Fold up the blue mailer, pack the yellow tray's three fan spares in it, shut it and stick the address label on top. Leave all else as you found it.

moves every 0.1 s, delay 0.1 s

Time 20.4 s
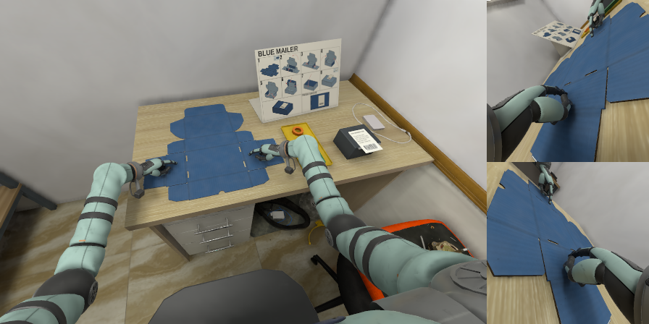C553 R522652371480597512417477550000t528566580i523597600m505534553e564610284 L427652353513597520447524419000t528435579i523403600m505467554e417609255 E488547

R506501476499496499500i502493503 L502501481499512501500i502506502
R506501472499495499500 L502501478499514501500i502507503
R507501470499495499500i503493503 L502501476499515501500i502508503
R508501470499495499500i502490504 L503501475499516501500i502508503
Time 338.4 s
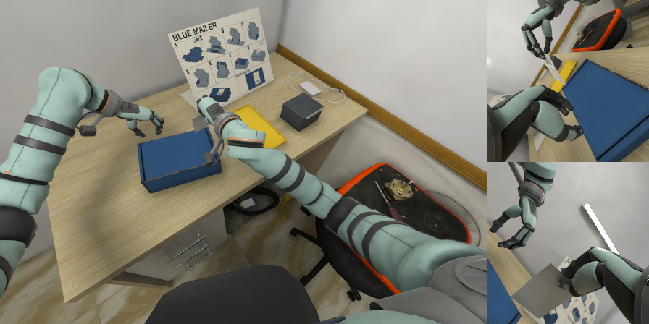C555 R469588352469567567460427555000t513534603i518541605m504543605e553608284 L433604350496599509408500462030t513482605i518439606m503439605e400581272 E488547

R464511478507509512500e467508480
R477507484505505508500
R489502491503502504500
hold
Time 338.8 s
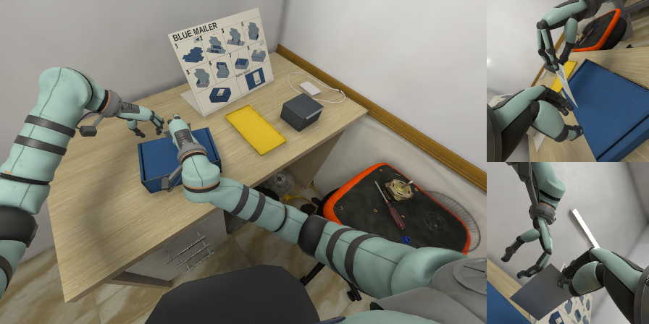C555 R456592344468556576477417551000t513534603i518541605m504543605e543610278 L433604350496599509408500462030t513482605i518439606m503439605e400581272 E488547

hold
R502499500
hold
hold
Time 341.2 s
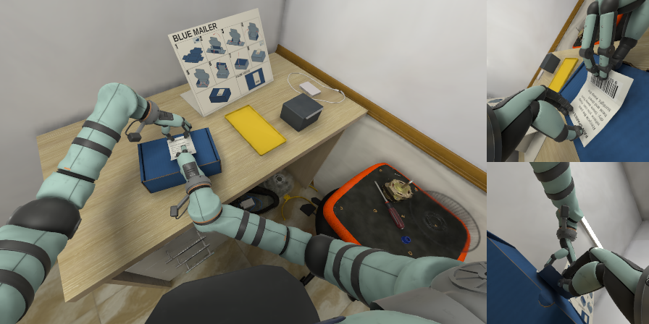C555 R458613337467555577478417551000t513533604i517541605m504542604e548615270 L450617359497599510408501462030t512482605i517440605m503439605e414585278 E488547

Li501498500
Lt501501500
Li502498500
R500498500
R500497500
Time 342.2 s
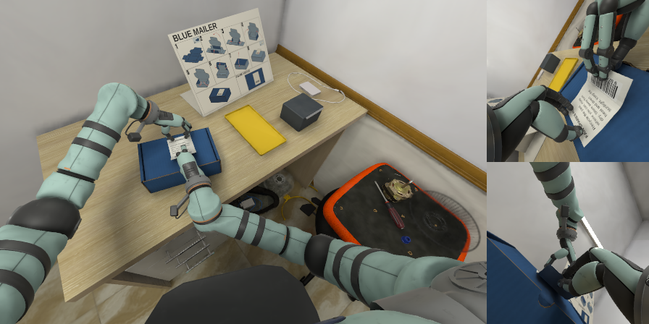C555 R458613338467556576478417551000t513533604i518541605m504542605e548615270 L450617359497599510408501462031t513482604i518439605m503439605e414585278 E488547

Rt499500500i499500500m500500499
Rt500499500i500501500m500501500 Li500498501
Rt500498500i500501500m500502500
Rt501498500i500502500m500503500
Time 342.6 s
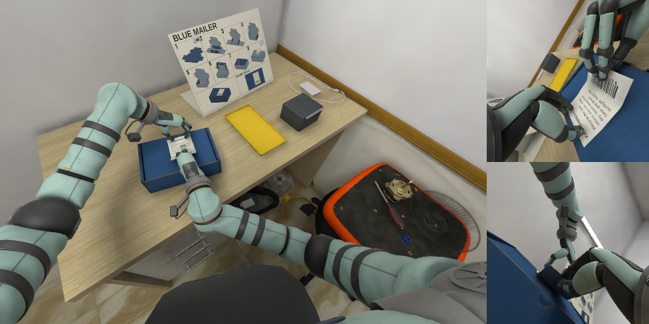C555 R458613337467556576478417551000t513532604i517542605m505543604e548615270 L450617359497599510408501462031t513483604i518439605m503439605e414585278 E488547

Rt501497500i500503500m500503500
Rt501490500i500513500m500510500
Rt501484500i500516500m500513501 Lt500500501
Rt501484500i500513500m499512501
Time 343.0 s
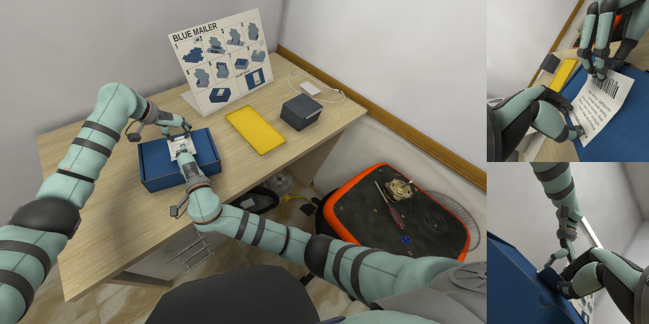C555 R458613337467556576478417551011t513525604i517549605m505549604e548615270 L450617359497599510408501462031t514483604i518439605m503439605e414585278 E488547

Rt501487499 Lt499500500
Li500497501
Rt500495500
hold
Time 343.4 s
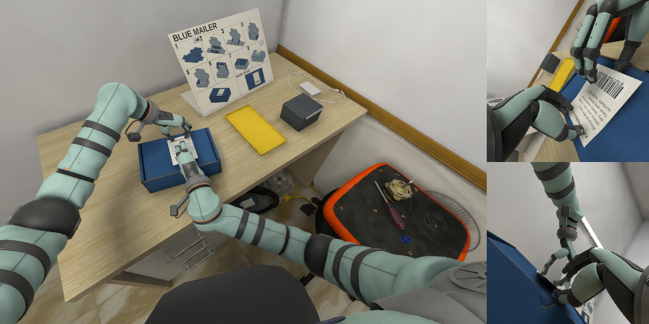C555 R457613338467555577478417551032t513514603i517559605m504559605e548615270 L450616359497599510408501462031t513483605i518439605m503439605e414585278 E488547

Rt499497501
R502499496t499499501
R504499490t499500501
R507499484
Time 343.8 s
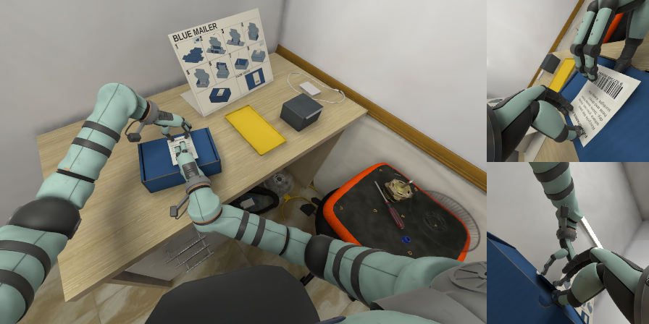C555 R458613336467556576478417551033t513513604i517559605m504559605e549616268 L450617359497599510408501462031t513482604i518439606m503439605e414585278 E488547

R508500480t500501500 Li501497500
R509503479499499499500t500501500
R509508480497496499500e517503493
R509515484494491497500
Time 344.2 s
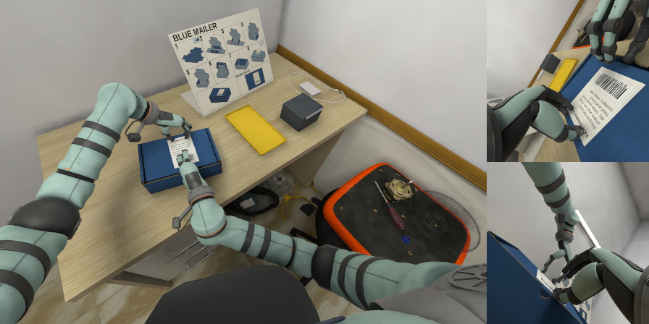C555 R461614328467556576477417551025t512521604i517559605m504559605e554618263 L450617358497599510407501462031t514482604i519438605m503439605e414585278 E488547

R509523489490485494500t500490502 Lt498500500i499499500
R508527496488483493500t500482503 L501504496
R506528501487484492500t500470506 L504504488
R505526504490489493500t499458509e518489524 L507504482i500499501
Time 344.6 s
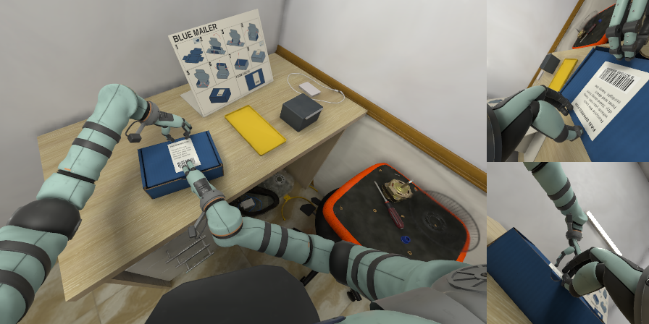C555 R464621325457568559460427555000t515548593i517559605m504559605e565615271 L450617358497599510408501462031t512482604i517438605m503439605e413587277 E488547

R502521504495495496500t498445512 L507504480t503500500
R501520504t498439512 L507504481
R499500502500500500500t498436511i501497500m500495500 L497501510500500500500
Rt497436510m500494500 Li501500500
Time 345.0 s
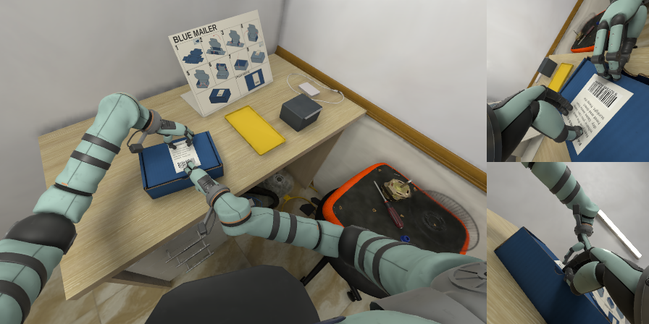C555 R464622325455572553453431555000t517550592i517560605m504561605e567613276 L453617351497599511408501462031t513482604i517438606m503439605e411590276 E488547

Rt496440505i500498500m500497500
Rt495444502m499500500 L498501501
Rt495444502m500501500
Rt500443501
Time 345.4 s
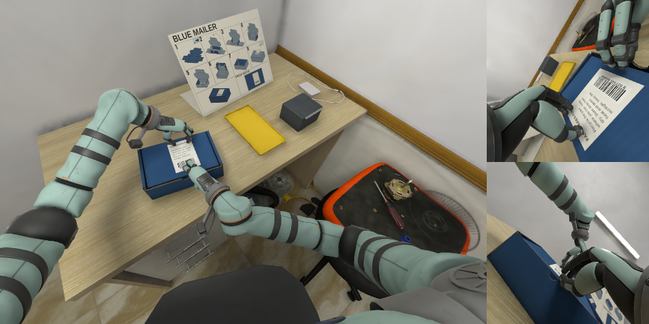C555 R464619325454571553454430555004t516540600i518557605m503557605e567613275 L451617355497599511408501462031t513482604i518438606m503439605e411588276 E488547

Rt498443501 Li500501500
R500511503t500443500
R499507504t500443500 L499501501i500501500
R499503503t499444499 Li500502500
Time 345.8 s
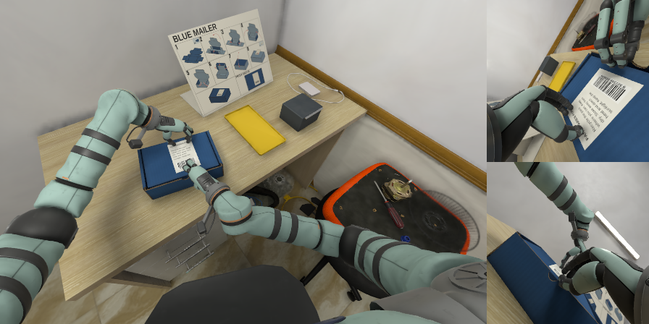C555 R464618325454571553454430555007t518537601i518557605m504557605e567613276 L451617355497599511408501462031t513482604i518438606m503439605e411588276 E488547

R499500501t499447498
R501499497t497451498 Lt499500500
R502499493t496457497 Li499501500
R502501495t495470497
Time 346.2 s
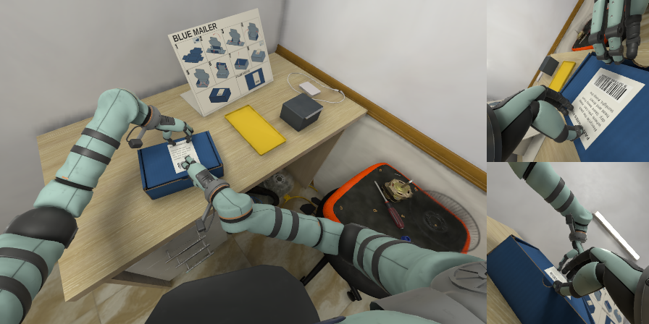C555 R465616324455572553454431555039t517505606i518557605m504557605e568613275 L452616354497599511408501462031t513482604i518439605m503439605e412588275 E488547

R501497498t497516501
Rt498528502 Lt499501501
Rt499526501
R500499499t500515499
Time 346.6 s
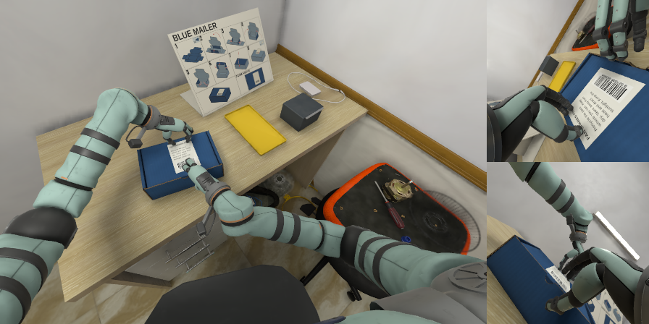C555 R465615323455572553453431555034t513511605i518557605m504557605e568613274 L452616354497599511408501462030t513482604i518439605m503439605e411588275 E488547

hold
hold
R499500499
hold
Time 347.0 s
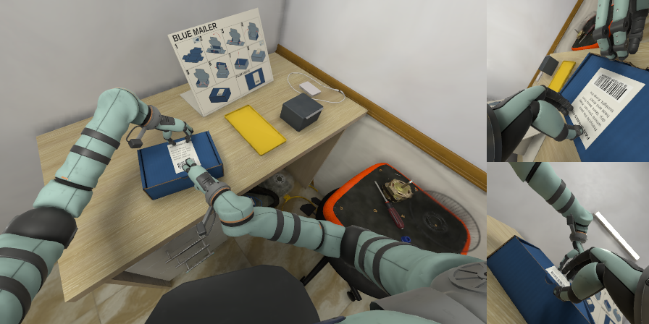C555 R465616323455572553453431555024t513521604i518557605m504557605e568613274 L452616354496599511408501462030t513482605i517440605m503439605e411588275 E488547

Li500499500
Lt499502500
hold
R502501497500499501500 Li501499500
R508504490502495502500e516496500 Lt499503500
R511508487502492501500
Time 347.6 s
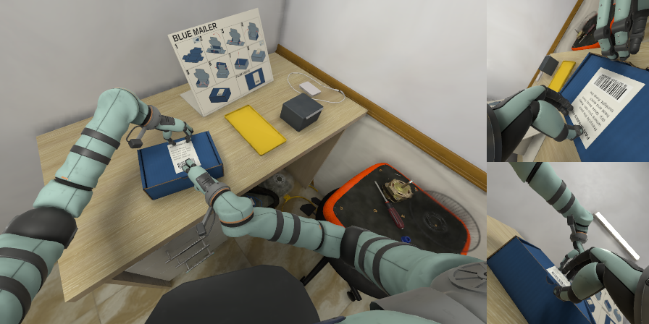C555 R465616321454571553453430554024t513521604i518557605m504557605e571613274 L452617354496599511408501462030t513481605i518439605m503439605e412588275 E488547

R510513490499491499500
R506516495497492497500
R502516501496494496500
R499514504496495496500 Lt500502500
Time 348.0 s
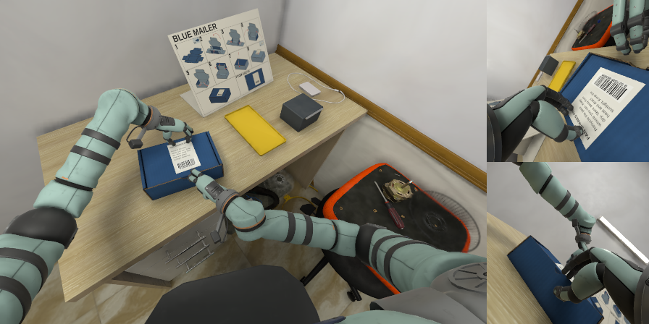C555 R468623318449573546445432549024t513521604i518557605m504557605e577610277 L451617354496599511408501462031t512482605i518439605m503439605e411588275 E488547

R498511506497496497500
R498507506 L500501497499499500500
L500502494499497500500t500502500i499500500
L501503490499497501500
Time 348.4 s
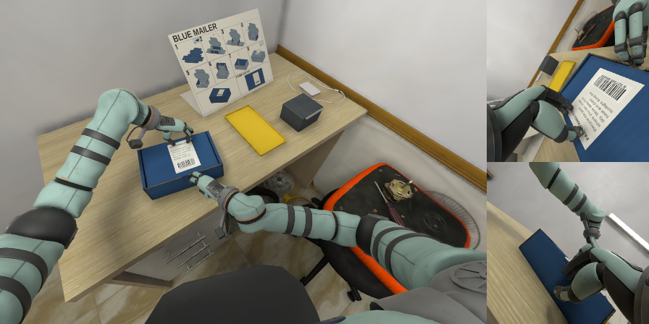C555 R468627320450576541441435548023t513521604i518557605m504555605e577608280 L452617354496599510408501460032t512484604i518439605m503439605e411589274 E488547

Rm499503501 L503503486
L505503483t501500500i501500500
Rm499504501 L506503481499500500500
L507503480t501499500
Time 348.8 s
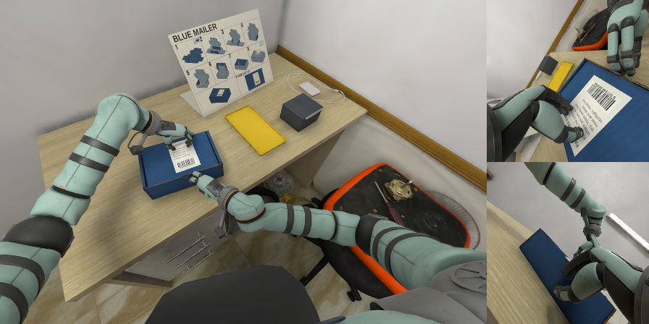C555 R468627320450576541441435548023t513521604i518557605m504556605e577608280 L453617348496599510409500458032t512484604i517439605m503439605e409592270 E488547

L508503480t501500500i501499501
Rm499504501 L507503480t501494499i500502500m500502499
L507502480t502489498i500506499m500504499
Rm499505501 L507502480t501487498i500507499
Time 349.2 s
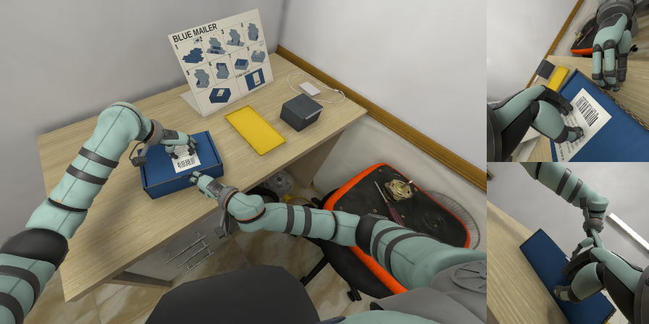C555 R468627320450576541441435548023t513521604i518557605m503556605e577608280 L457617340496599510409500458029t512481604i517441605m503440605e406595265 E488547

L507502481t500503501i501497501m500498501e500509489
L506501484i501493502
Rm500504501 L504501490i501491502
Lt500506501i501492501
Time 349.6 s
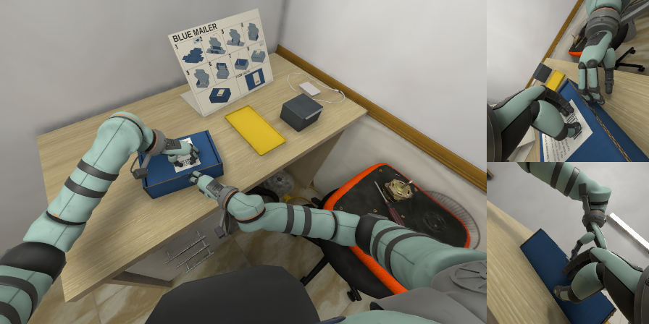C555 R468627320450576541441436549023t513521604i518557605m503557605e577608280 L459618333496599510409500458026t512479604i517443605m503440605e406598262 E488547

Lt500504501i501493501
Lt500504500i501493501
R501496499t500495500i500505500m500509501 L499498498t501507500i501490501m500497500
R503488494t500490500i500511500m500516500 L496489497t501513500i501484500m500491500
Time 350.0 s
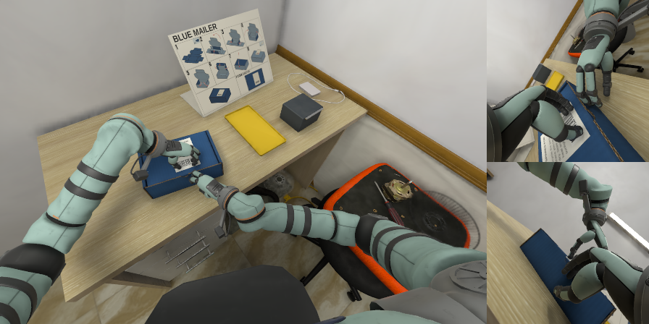C555 R468627320450576541441436549026t513520604i518558605m503560606e577608280 L459617333496599509409500458034t512484605i518437606m503438606e406597262 E488547

R507479494t500486500i500514500m500520499e509492508 L491480494i501484499m500490500
R513473500m500511499 L481477487t500506500i500495499
R518470509t500494500m500501500 L472478481i499502500
R521466518m500496500 L465479477
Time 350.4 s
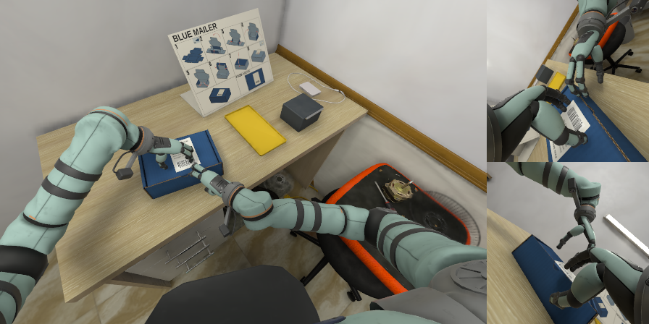C555 R474617320450577541441436549054t513507604i518571605m503576605e583603284 L452609328495599510409500458054t513494605i518425605m503429606e397593258 E488547

R524466525m500496500 L461481477m500499500e471489478
R527469529 L458484479e474489476
R530475532 L456487482t500499500e475488475
R533481534 L454488484e477487475
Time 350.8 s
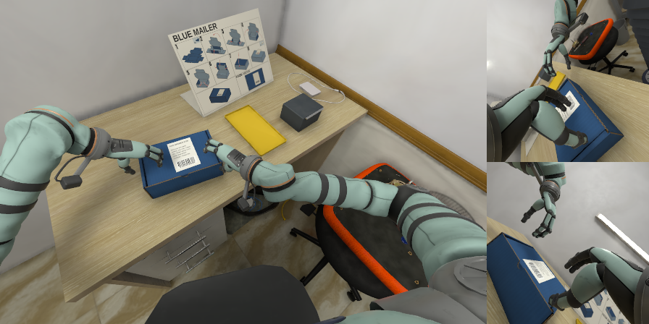C555 R485604333450577541441436549053t513507604i518572605m503572605e594589292 L434602319496599510409500458053t513494605i518428606m503428605e385588248 E488547

R534486535 L454490485e480488477
R533489534 L455491486e483488478
R527491528 L463492489e487489483
R516494516 L478495494e493493491
